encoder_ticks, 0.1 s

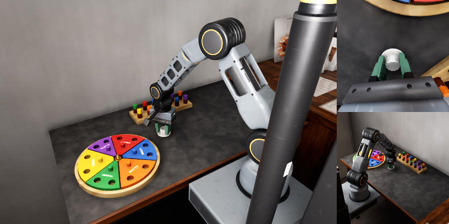R joints -16 31 109 0 40 -111, 481 120 24, 0 0 -100, 81 59 1, 31. Torso joints 480. Base. Camera -251 493 621, 74 -41 -53, -50 -87 -3
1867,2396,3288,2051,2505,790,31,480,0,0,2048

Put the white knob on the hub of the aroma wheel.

1821,2357,3278,2051,2554,711,1,480,0,0,2048
